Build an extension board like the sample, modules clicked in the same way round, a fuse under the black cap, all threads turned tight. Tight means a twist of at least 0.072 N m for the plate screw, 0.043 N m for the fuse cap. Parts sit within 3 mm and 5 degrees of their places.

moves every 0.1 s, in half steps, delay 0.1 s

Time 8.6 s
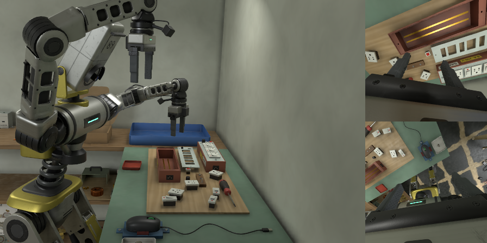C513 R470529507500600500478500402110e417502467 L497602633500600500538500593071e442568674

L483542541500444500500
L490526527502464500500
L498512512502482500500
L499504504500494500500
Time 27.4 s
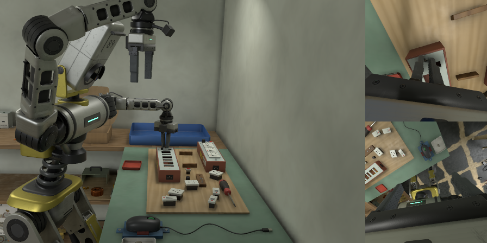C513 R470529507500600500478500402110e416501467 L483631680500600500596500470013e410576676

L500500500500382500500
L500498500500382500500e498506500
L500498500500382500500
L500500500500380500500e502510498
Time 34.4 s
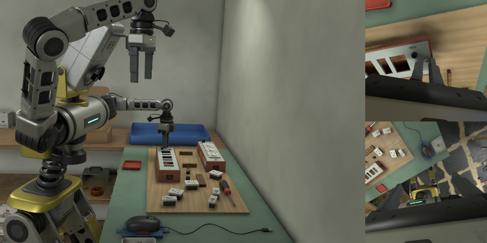C513 R470529507500600500478500402110e417502468 L482631680500600500520500598013e411577676

L500500500500382500500e498504500
L500500500500382500500
L500500500500382500500e502510498
L500500500500382500500
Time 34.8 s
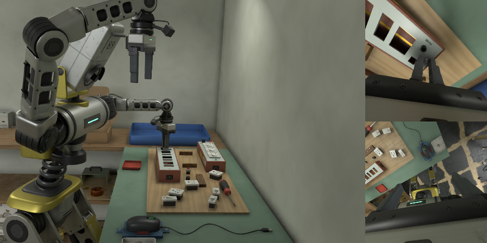C513 R470529507500600500478500402110e417502468 L482631680500600500437500577013e411578676

L500500500500382500500e498504500
L500500500500382500500
L500500500500382500500e504510499
L500500500500380500500
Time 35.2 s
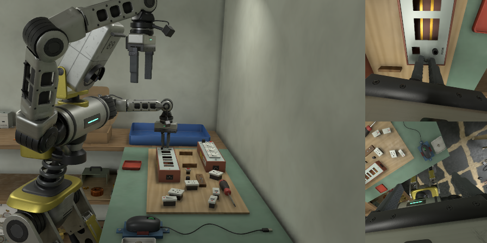C513 R470529507500600500478500402110e417502468 L483631680500600500400500499013e410580676

L500500500500380500500e504508499
L500500500500382500500
L500500500500382500500e504508499
L500500500500390500487
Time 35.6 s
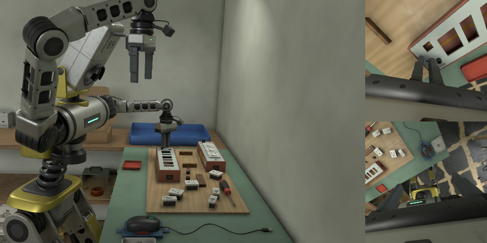C513 R470529507500600500478500402110e417502467 L482631681500600500438500422013e411581675

L500500500500432500500
L500500500500476500500
hold
L500500500500508500500
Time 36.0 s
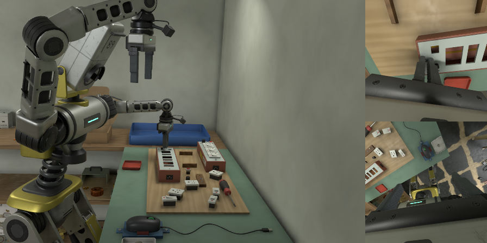C513 R470529507500600500478500402110e417502467 L483631680500600500475500403007e411582675

L500500500500550500500e502500500
L500500500500594500500
L500500500500614500500e502498500
L500500500500618500500
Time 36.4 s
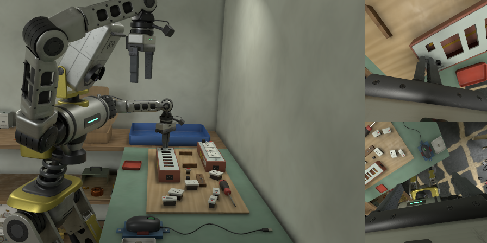C513 R470529507500600500478500402110e417502467 L483631680500600500434500425007e411581675

L500500500500618500500e498492502
L500500500500618500500
L500500500500618500500e500498500
L500500500500618500500
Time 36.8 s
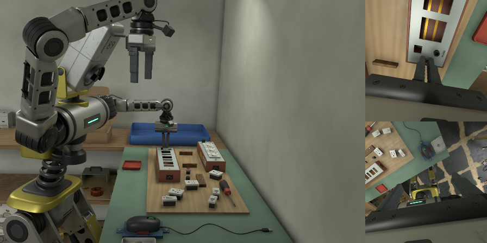C513 R470529507500600500478500402110e417502468 L482631680500600500400500504007e411580676

L500500500500618500500e502498500
L500500500500620500500
L500500500500620500500e502498500
L500500500500618500500
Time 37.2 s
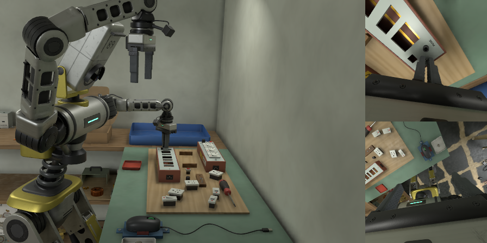C513 R470529507500600500478500402110e417502467 L482631680500600500441500581007e411579676

L500500500500618500500e500498500
L500500500500618500500
L500500500500618500500
L500500500500618500500e500498500
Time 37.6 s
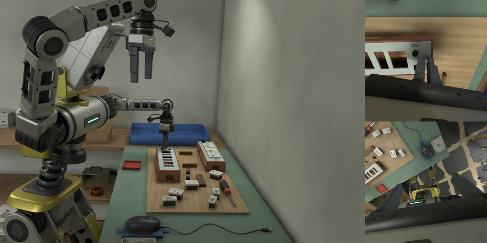C513 R470529507500600500478500402110e417502467 L482631681500600500525500597007e411578676

L500500500500620500500
L500500500498620500500e500500500
L500500500498618500500
L500500500500618500500
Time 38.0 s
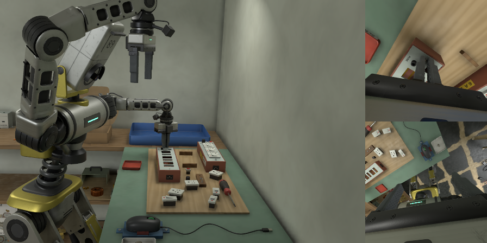C513 R470529507500600500478500402110e416501467 L482631681500600500591500541007e411577676

L500500500500618500500e502498500
L500500500500618500500
L500500500500618500500e502500500
L500500500500618500500
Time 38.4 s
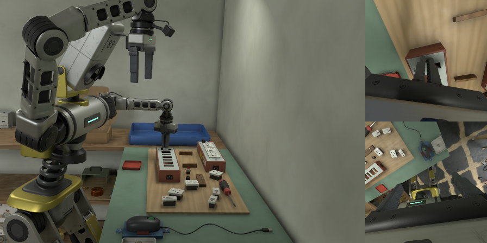C513 R470529507500600500478500402110e416501467 L483631681500600500589500455007e411576676

L500500500500618500500e500500500
L500500500500612500510
L500500500500570500507
L500500500500524500500
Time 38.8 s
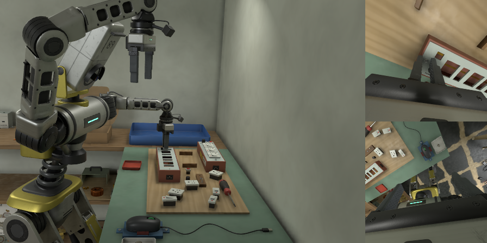C513 R470529507500600500478500402110e417502467 L482631681500600500527500404016e411576676

hold
hold
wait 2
L500500500500450500500
L500500500500402500500e498504500
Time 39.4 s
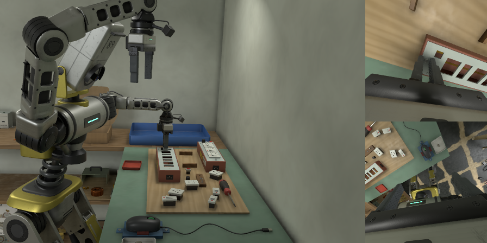C513 R470529507500600500478500402110e417502467 L483631681500600500528500404014e411575676

L500500500500384500500
L500500500500382500500e498506500
L500500500500382500500
L500500500500382500500e502510498
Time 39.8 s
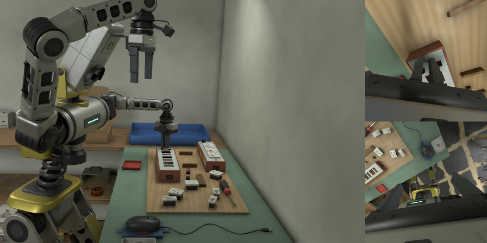C513 R470529507500600500478500402110e417502468 L483631681500600500591500459014e411576676

L500500500500380500500
L500502500500380500500
L498502500500382500500e498504500
L500500500500382500500
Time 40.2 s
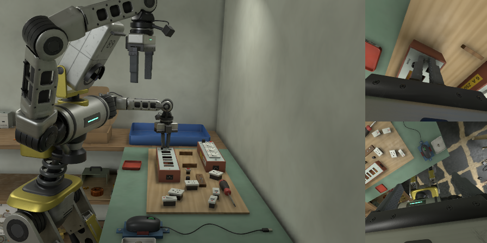C513 R470529507500600500478500402110e416501467 L482632681500600500589500546014e411576676

L500500500500382500500e498506500
L500500500500382500500e502510498
L500500500500382500500
L500500500500382500500e500504500
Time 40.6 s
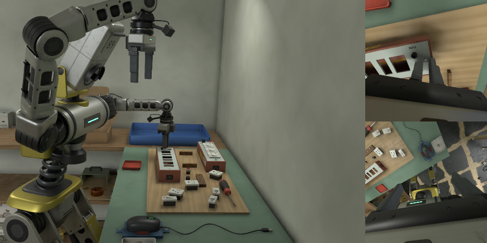C513 R470529507500600500478500402110e417502467 L483631680500600500520500598014e411578676

L500500500500382500500
L500498500500380500500e498504500
L500500500500380500500e502510498
L500500500500382500500
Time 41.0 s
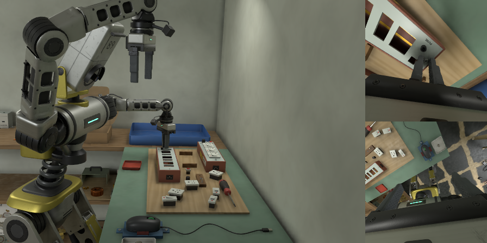C513 R470529507500600500478500402110e417502468 L482631681500600500436500577014e410579676

L500500500500382500500e500502500
L500500500500382500500
L500500500500382500500e502510498
L500500500500382500500
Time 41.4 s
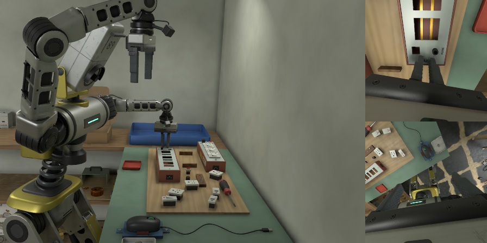C513 R470529507500600500478500402110e417502468 L482631681500600500400500499014e410579676

L500500500500382502500e504508499
L500500498500382502500
L500500500500382500500e498504500
L500500500500390500486
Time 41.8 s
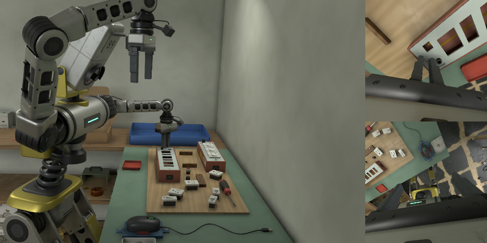C513 R470529507500600500478500402110e416502467 L483631680500600500438500422014e411581675

L500500500500430500500e502510498
L502500500500474500500
hold
L500500500500508500500
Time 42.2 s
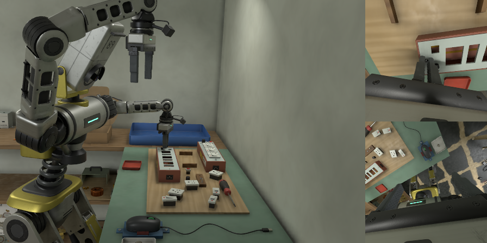C513 R470529507500600500478500402110e417502468 L482632680500600500476500403008e411583675

L500500500500550500500
L500500500500594500500
L500500500500616500500e500496500
L500500500500618500500
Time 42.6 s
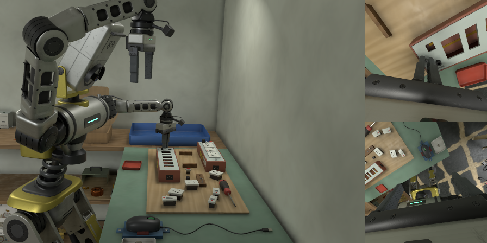C513 R470529507500600500478500402110e417502467 L482632681500600500434500425008e411581675

L500500500500618500500e496494501
L500500498500618500500
L500500498500618500500e500500500
L500500498498620500500
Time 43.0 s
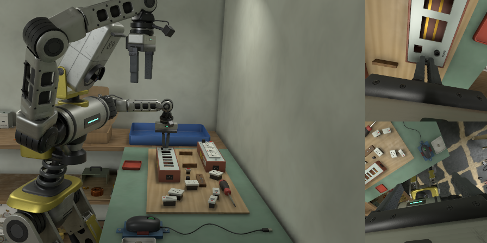C513 R470529507500600500478500402110e417502468 L483632681500600500400500504008e411580676

L498500500498620500500e500498500
L498500500500618500500
L500500500500618500500e500498500
L500500500500618500500
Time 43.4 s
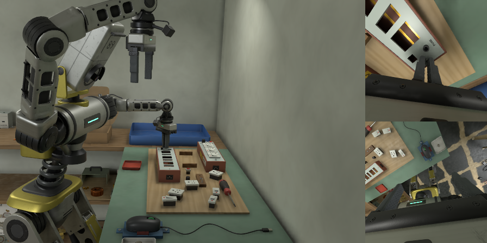C513 R470529507500600500478500402110e417502467 L483632681500600500441500580008e411579676

L500500500500618500500
L500500500500618500500e502498500
L500500500500618500500
L500500500500618500500e500500500
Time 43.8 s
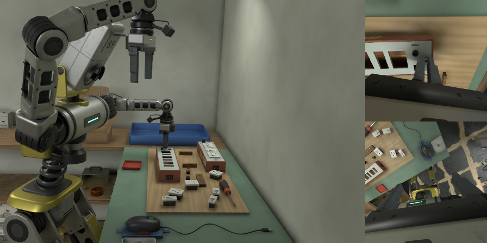C513 R470529507500600500478500402110e416502467 L483632680500600500525500597008e411578676

L500500500500620500500
L500500500500620500500e502498500
L500500500500618500500
L500500502500618500500e502498500
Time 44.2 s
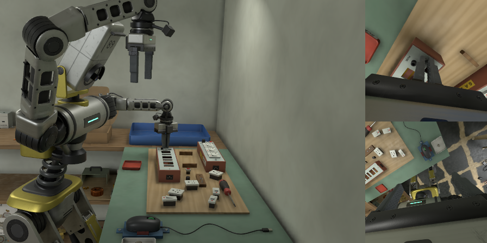C513 R470529507500600500478500402110e417502467 L483632680500600500591500541008e411577676

L500500502500618500500
L500500502500618500500e502498500
L500500502500618500500
L500500500500618500500e502498500
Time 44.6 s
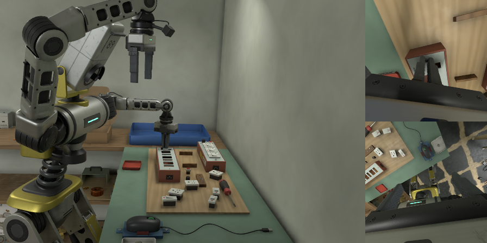C513 R470529507500600500478500402110e417502467 L482632680500600500589500455008e410576676

L502500500500618500500
L502500500500612500510
L502500500500570500506e500502500
L500500500500524500500
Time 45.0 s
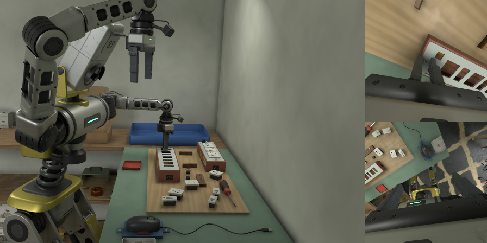C513 R470529507500600500478500402110e417502467 L483632680500600500527500404018e411575676

hold
hold
hold
L500500500500450500500
L500500500500402500500
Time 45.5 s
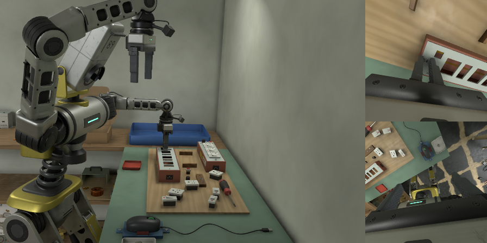C513 R470529507500600500478500402110e417502467 L483632680500600500523500403014e411576676

L500500500500384500500e498502500
L500500500500382500500
L500500500500380500500e498506500
L500500500500382500500
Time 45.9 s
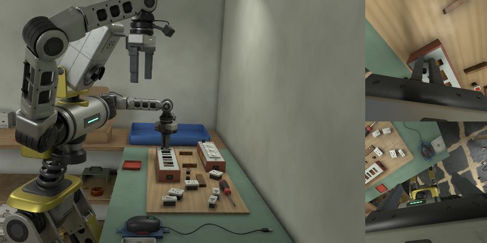C513 R470529507500600500478500402110e417502467 L482632681500600500586500449014e410576676

L500500500500382500500e498506500
L500500500500382500500
L500500500500382500500e502510498
L500500500500382500500
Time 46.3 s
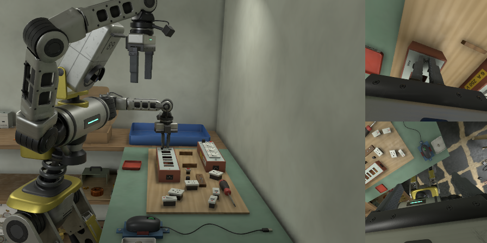C513 R470529507500600500478500402110e417502468 L482632681500600500594500535014e410576676

L500500500500380500500e498502500
L500500500500380500500e498504500
L500500500500382500500
L500500500500382500500e498504500
